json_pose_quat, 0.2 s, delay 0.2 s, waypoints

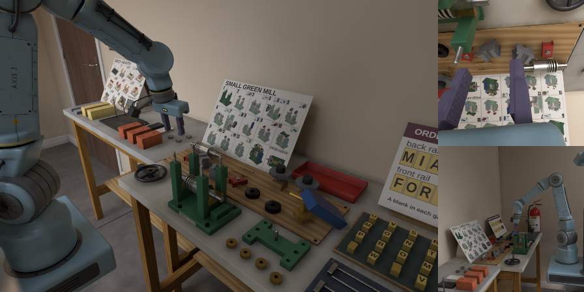R 442 -14 1070, 14 3 -99, -16 99 1, 44. Base. Camera 0 -670 1369, 64 64 -42, 71 -71 -1
{"arm": {"position": [0.442, -0.014, 1.070], "rotation": [0.073, -0.082, 0.994, 0.009], "gripper": 0.044}, "base": [0.000, 0.000, 0.000]}

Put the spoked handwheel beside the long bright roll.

{"arm": {"position": [0.443, 0.006, 1.063], "rotation": [0.063, -0.216, 0.974, 0.001]}, "base": [0.000, 0.001, 0.000]}
